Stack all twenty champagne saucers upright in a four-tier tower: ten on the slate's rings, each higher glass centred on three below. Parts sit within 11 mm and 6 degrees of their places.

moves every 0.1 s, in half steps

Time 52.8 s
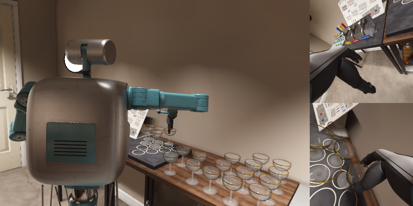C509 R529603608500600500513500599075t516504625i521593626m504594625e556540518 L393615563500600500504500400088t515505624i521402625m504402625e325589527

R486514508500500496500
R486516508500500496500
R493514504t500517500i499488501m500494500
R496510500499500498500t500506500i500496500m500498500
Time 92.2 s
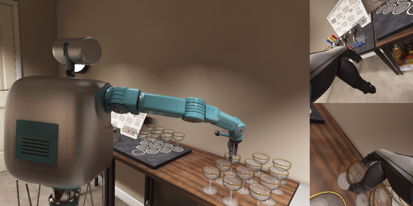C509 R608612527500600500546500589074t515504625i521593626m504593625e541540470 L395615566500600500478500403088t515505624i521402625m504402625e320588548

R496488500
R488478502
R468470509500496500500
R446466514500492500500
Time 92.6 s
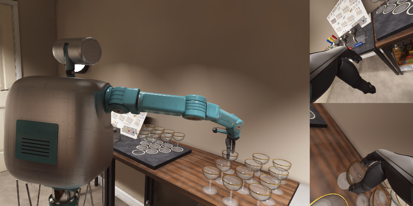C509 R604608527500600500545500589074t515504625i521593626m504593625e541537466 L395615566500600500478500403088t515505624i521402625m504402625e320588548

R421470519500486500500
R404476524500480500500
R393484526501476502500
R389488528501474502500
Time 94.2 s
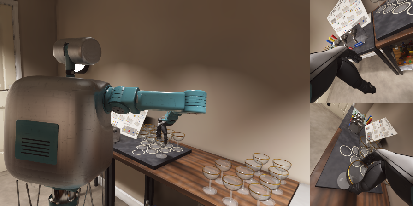C509 R514600549501600500459500591074t515504625i521593626m504593625e540531461 L395615566500600500478500403088t515505624i521402625m504402625e320588548

R391496534501470502500
R395500541500470500500
R398502548500474500500e501558591
R405504556501478502500e493554598
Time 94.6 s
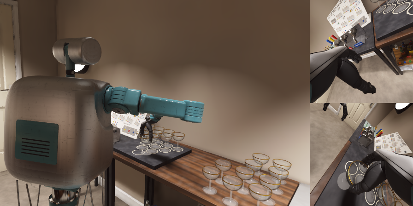C509 R491600557500600500441500581074t515504625i521592626m504593625e541543477 L395615566500600500478500403088t515505624i521402625m504402625e320588548

R425506558501482502500
R444510555500486500500
R465508545500492500500
R481506531
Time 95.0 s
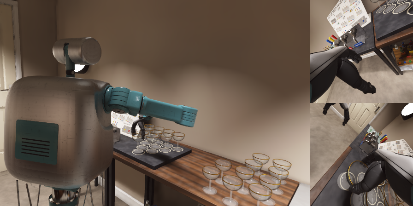C509 R478602569500600499433500574074t515504625i521592626m504593625e538552494 L395615566500600500478500403088t515505624i521402625m504402625e320588548

R493504516
hold
hold
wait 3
R502498499
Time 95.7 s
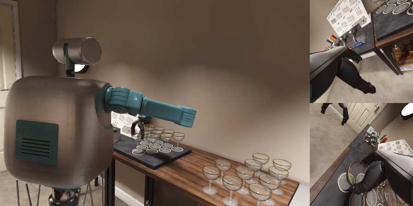C509 R477603571500600500433500574074t515504625i521592626m504593625e537553496 L395615566500600500478500403088t515505624i521402625m504402625e320588548

hold
hold
hold
R501506506502500499500
R501514511
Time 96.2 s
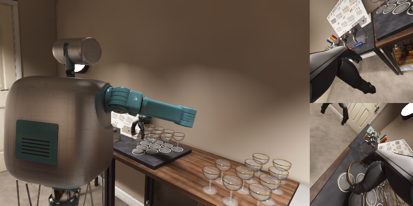C509 R478603571500600500433500574074t515504625i521592626m504593625e537553496 L395615566500600500478500403088t515505624i521402625m504402625e320588548

R501516511502500499500
R500514509t501519500i499488501m500494500
R500510504t500506500i500496500m500498500
Rt500499500i500501500m500501500
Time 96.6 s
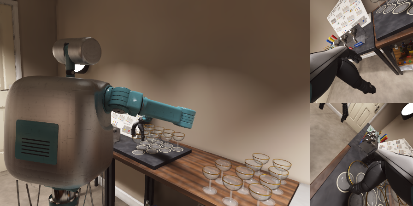C509 R478606573500600501433500574075t515503625i521593626m504593625e536555497 L395615566500600500478500403088t515505624i521402625m504402625e320588548

Rt500499500i500501500m500501500
Rt500499500i500502500m500502500
Rt500499500i500502500m500502500
Rt500493500i500506500m500505500
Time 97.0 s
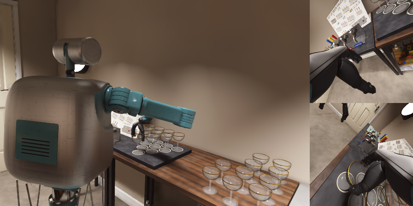C509 R478606573500600501433499574081t515500624i521596626m504596625e536555497 L395615566500600500478500403088t515505624i521402625m504402625e320588548

Rt500490499i500509499m500508500
Rt500491499i500506499
Rt500496500i500501500
R500498500
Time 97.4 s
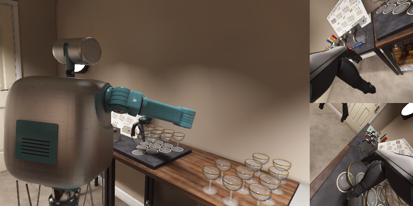C509 R478606573500600501433499574096t515490624i522604625m504603625e536555497 L395615566500600500478500403088t515505624i521402625m504402625e320588548

R500486500
R500472500
R502462499500504500500
R505462497500508500500
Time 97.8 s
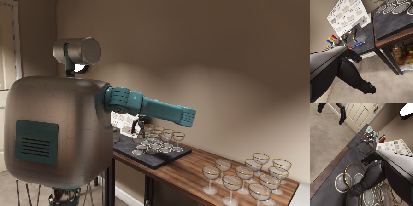C509 R478600573500600501434499575096t515491624i522603625m504603625e537553497 L395615566500600500478500403088t515505624i521402625m504402625e320588548

R518470487500510500500
R537480477500512500500
R562488463500518500500
R578494451498526501500
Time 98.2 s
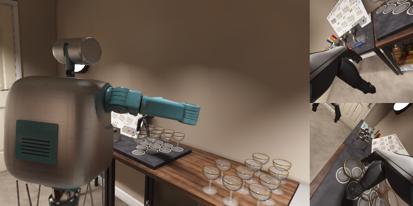C509 R488596567501600501443499582096t515491624i522603625m504603625e540548488 L395615566500600500478500403088t515505624i521402625m504402625e320588548

R586500445498532501500
R589506446500536500500
R587508447500536500500
R583508448498536501500
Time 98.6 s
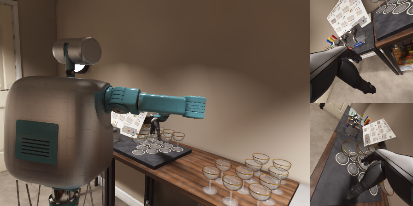C509 R507597555500600501467499594096t515491624i522603625m504603625e541537468 L395615566500600500478500403088t515505624i521402625m504402625e320588548

R578508451498536501500
R575508453500536500500
R575506453500538500500
R575508453499538498500e482468452
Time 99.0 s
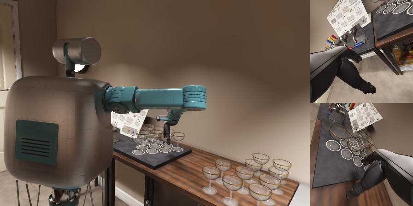C509 R523599545500600501494499600096t515491624i522603625m504603625e538526455 L395615566500600500478500403088t515505624i521402625m504402625e320588548

R574508456499536498500
R572506457500536500500
R573508454498538501500
R573508454500538500500
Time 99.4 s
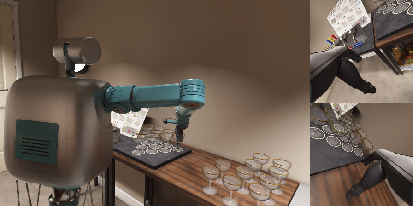C509 R539600536500600500521500598096t515491624i522603625m504603625e534521447 L395615566500600500478500403088t515505624i521402625m504402625e320588548

R575508453499536498500
R575506453500536500500
R576508452500538500500
R581508452500538500500
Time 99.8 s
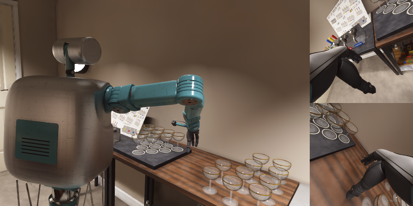C509 R555602526499600501547500588096t515491624i522603625m504603625e532518443 L395615566500600500478500403088t515505624i521402625m504402625e320588548

R585508447499536498500e491502484
R589508446499536498500
R590508445499534498500
R590508445500532500500
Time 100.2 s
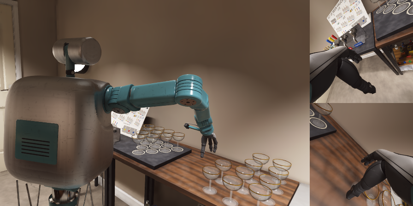C509 R574604514500600500568500573096t515491624i522603625m504603625e530518441 L395615566500600500478500403088t515505624i521402625m504402625e320588548

R585508447500526500500
R575508453499520498500
R554506465499512498500
R535502480
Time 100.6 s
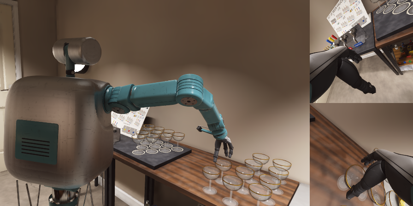C509 R588605506500600500577500564096t515491624i522603625m504603625e531518443 L395615566500600500478500403088t515505624i521402625m504402625e320588548

R517500490
R507500496
hold
hold
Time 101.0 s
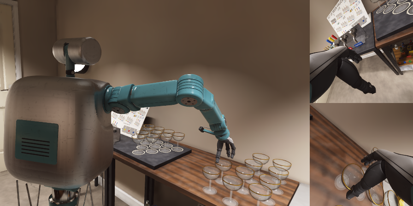C509 R590605505500600500577500564096t515491624i522603625m504603625e532518443 L395615566500600500478500403088t515505624i521402625m504402625e320588548

R497512502t500501500i500499500m500499500
R495522503t500504500m500497500
R495528503t500502500i500498500m500499500
R498528501t500508501i499496501m500497500
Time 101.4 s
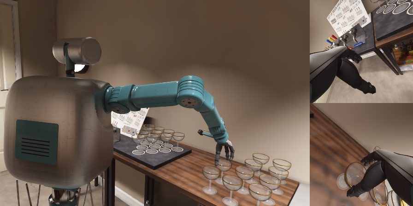C509 R589609505500600500577500564092t515494624i521601625m504601625e532519444 L395615566500600500478500403088t515505624i521402625m504402625e320588548

R500520500t500503500i500498500
R500510500t500508500i500493500m500492500
Rt500504500i500490499m500489500
Rt500505500m500495500
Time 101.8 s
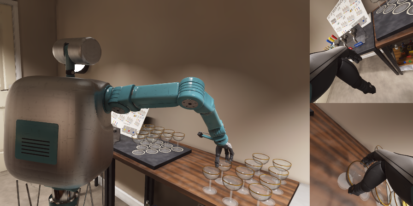C509 R589612505500600500577500564078t515500624i521592625m504593625e533520445 L395615566500600500478500403088t515505624i521402625m504402625e320588548

Ri500501500m501500500
Rt501516501i500496501m500498500
R500500500t501525500i500488502m500493500
Rt501528499i499482501m500490500
R500498500
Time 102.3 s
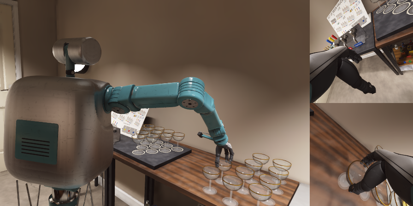C509 R589612505500600500577500564075t515504625i522593626m504594625e533520445 L395615566500600500478500403088t515505624i521402625m504402625e320588548

R497492504t501527498i499482500m500489499
R492482509
R480468521500498500500
R468456532500496500500
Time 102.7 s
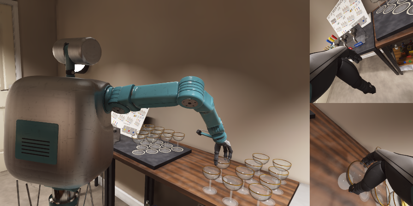C509 R587608508500600500576500565074t515504625i521592626m503593625e532519444 L395615566500600500478500403088t515505624i521402625m504402625e320588548

R455450546500492500500
R446446558500490500500e493498488
R438446565500488500500e497500495
R435446569500486500500e502500503
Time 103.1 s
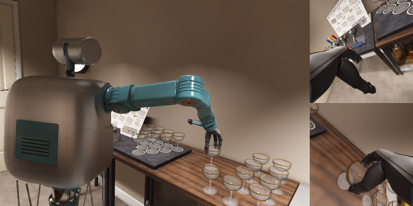C509 R575597519501600500572500570074t515504625i521592626m503593625e531518442 L395615566500600500478500403088t515505624i521402625m504402625e320588548

R433448568500484500500
R434448570501482502500
R434450570501482502500
R433454572500480500500
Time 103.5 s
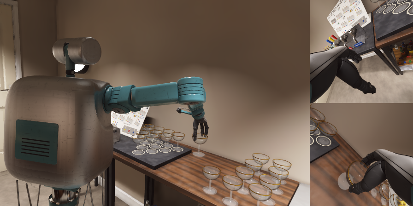C509 R561586534500600500563500578074t515504625i521592626m503593625e533519445 L395615566500600500478500403088t515505624i521402625m504402625e320588548

R431458573500480500500
R431462573501480502500
R429466574501480502500
R428468575500480500500
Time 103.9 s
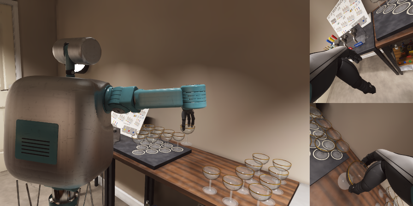C509 R548579547500600500552500585074t515504625i521592626m503593625e538525455 L395615566500600500478500403088t515505624i521402625m504402625e320588548

R428474575500480500500
R426478576500478500500
R427484578500480500500
R425488579500480500500
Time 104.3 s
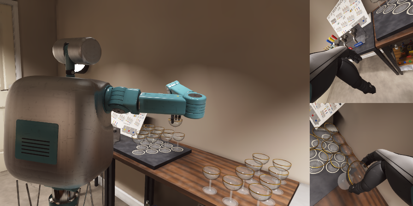C509 R530573565500600500537500593074t515504625i521592626m503593625e541537473 L395615566500600500478500403088t515505624i521402625m504402625e320588548

R425494579500482500500e495540601
R425496579502482499500e487532599
R425498579502484499500
R424502577501484502500
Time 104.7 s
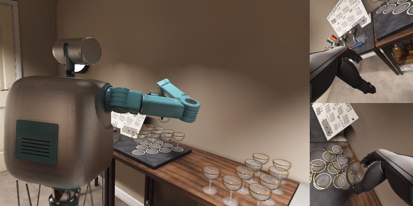C509 R514572582500600500524500597074t515504625i521592626m503593625e539545495 L395615566500600500478500403088t515505624i521402625m504402625e320588548

R426506576501486502500
R428508572500488500500
R440508564502490499500
R451510551502492499500
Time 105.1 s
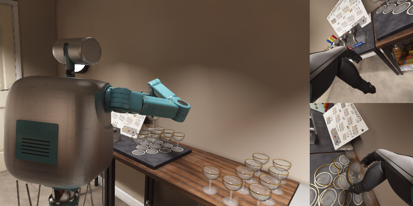C509 R499574597500600500515501599074t515504625i521592626m503593625e530550513 L395615566500600500478500403088t515505624i521402625m504402625e320588548

R465512536
R476510523
R491504512
R497500504
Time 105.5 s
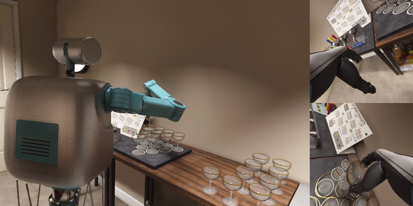C509 R494576603500600500513500599074t515504625i521592626m503593625e526551519 L395615566500600500478500403088t515505624i521402625m504402625e320588548

R500500500
Rt500527498m502490499
hold
R496506505
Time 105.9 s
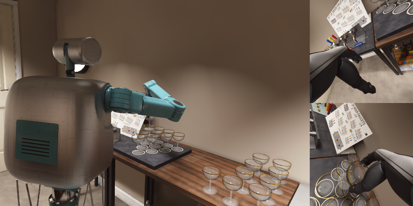C509 R494576603500600500513500599074t515504625i522592626m504593625e526551519 L395615566500600500478500403088t515505624i521402625m504402625e320588548

R490514510
R489516509
R492514507t501520500i499487501m500492500
R497508502t500507500i499496500m500497500
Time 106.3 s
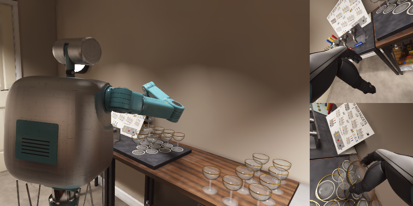C509 R492579605500600500513500599075t514503625i522592626m504593625e525553521 L395615566500600500478500403088t515505624i521402625m504402625e320588548

R500504500499500503500t500499500i500501500m500501500
Rt500499500i500501500m500501500
R500502500500500500500t500499500i500501500m500502500
Rt500499500i500502500m500502500
